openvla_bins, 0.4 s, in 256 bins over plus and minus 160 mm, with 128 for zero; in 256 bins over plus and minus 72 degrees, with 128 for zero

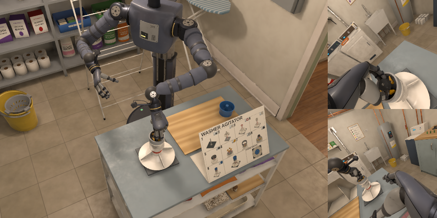R -286 -118 1688, 83 53 17, -30 70 -65, 96, tips 15 -12 123, 21 106 124, 4 106 125, -13 107 122, -28 104 102. L -37 131 1577, -1 67 74, -36 -70 62, 28, tips 15 -26 124, 23 -70 126, 6 -70 125, -10 -41 56, -22 -41 51. Base. Camera 1455, 2 -68 -73

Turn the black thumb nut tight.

128 128 128 128 128 128 255 128 128 128 128 128 128 128 128 128 128 128 128 128 128 128 128 128 128 126 180 184 36 128 128 128 128 128 128 128 128 128 128 127 127 128 128 128 128 128 128
